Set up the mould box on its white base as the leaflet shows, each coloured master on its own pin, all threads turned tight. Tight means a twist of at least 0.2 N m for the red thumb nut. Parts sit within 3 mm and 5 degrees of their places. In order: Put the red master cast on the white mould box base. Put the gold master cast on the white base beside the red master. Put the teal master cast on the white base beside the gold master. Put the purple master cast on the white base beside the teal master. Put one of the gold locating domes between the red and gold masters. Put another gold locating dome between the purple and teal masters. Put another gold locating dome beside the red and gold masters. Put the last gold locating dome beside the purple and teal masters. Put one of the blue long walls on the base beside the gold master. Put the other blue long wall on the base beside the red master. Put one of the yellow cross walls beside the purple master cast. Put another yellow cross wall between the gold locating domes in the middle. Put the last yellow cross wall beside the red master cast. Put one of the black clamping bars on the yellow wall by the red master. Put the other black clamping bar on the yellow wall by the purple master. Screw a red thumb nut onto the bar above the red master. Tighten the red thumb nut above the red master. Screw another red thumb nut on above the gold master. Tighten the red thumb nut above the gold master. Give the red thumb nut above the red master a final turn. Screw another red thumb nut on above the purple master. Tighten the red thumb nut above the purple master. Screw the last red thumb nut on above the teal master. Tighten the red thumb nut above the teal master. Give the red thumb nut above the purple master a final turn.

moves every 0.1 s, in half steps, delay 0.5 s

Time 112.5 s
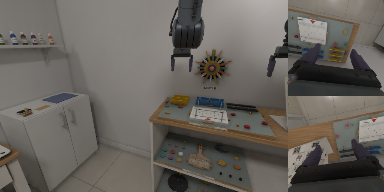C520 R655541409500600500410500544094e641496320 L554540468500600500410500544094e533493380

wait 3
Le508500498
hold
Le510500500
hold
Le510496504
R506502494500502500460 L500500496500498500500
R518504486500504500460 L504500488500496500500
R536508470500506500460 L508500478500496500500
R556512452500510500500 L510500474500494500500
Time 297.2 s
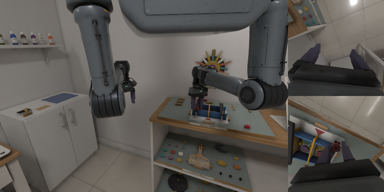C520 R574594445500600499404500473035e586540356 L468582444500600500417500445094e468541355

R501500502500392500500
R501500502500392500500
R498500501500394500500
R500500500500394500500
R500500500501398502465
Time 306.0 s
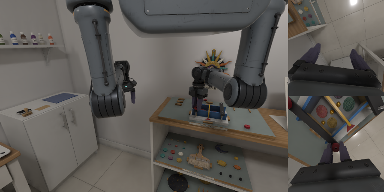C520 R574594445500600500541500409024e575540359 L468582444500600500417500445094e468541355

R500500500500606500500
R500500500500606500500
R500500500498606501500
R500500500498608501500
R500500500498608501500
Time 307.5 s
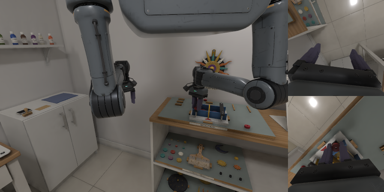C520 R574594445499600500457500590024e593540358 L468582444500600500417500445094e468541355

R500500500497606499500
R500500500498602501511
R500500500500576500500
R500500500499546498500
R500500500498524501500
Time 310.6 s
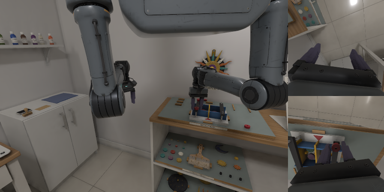C520 R574594445499600500400499504035e587540356 L468582444500600500417500445094e468541355

R500500500500392500500
R501500502500394500500
R501500502500394500500
R500500500500394500500
R500500500500394500500
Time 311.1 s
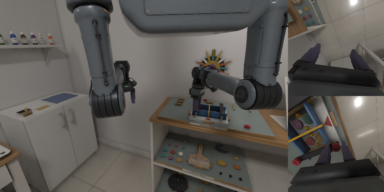C520 R574594445499600500445499416035e582540356 L468582444500600500417500445094e468541355

R498498501501398502465
R500500500501424502500
R499500498500454500500
R500500500499478498500
hold
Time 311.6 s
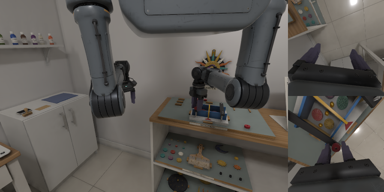C520 R574594445500600499544500410035e576540359 L468582444500600500417500445094e468541355

hold
hold
R500500500
hold
hold
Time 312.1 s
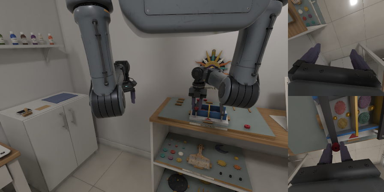C520 R574594445500600500588500453025e571540362 L468582444500600500417500445094e468541355

R500500500500546500500
R500500500500592500500
R500500500500606500500
R500500500500606500500
R500500500500606500500
R500500500500608500500
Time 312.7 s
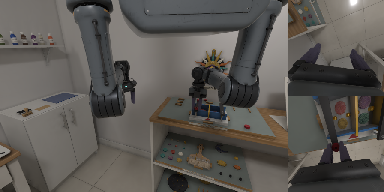C520 R574594445500600499586500448024e571540362 L468582444500600500417500445094e468541355

R500500500499608498500
R500500500499606498500
R500500500500606500500
R500500500500608500500
R500500500500608500500
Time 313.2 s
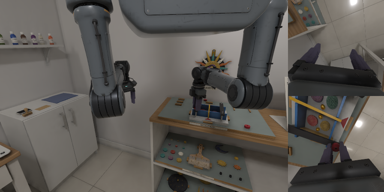C520 R574594445499600500501500400024e577540358 L468582444500600500417500445094e468541355

R500500500500606500500
R500500500500606500500
R500500500499606498500
R500500500499608498500
R500500500500608500500
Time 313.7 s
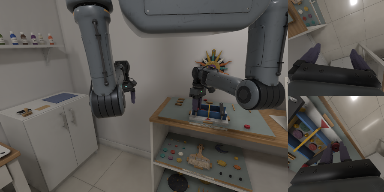C520 R574594445500600500414500449024e584540356 L468582444500600500417500445094e468541355

R500500500498606501500
R500500500498606501500
R500500500499606498500
R500500500499606498500
R500500500498608501500
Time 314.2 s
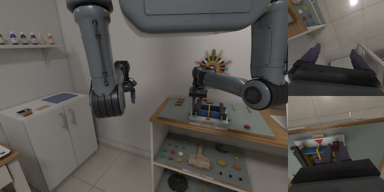C520 R574594445500600500412500548024e590540356 L468582444500600500417500445094e468541355

R500500500498608501500
R500500500497606499500
R500500500497606499500
R500500500500608500500
R500500500500602500511
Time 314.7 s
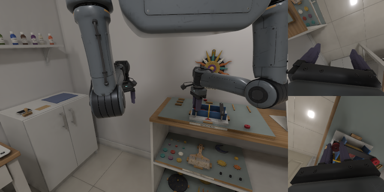C520 R574594445500600500497500600024e595540360 L468582444500600500417500445094e468541355

R500500500500576500500
R500500500500548500500
R500500500498522501500
hold
hold
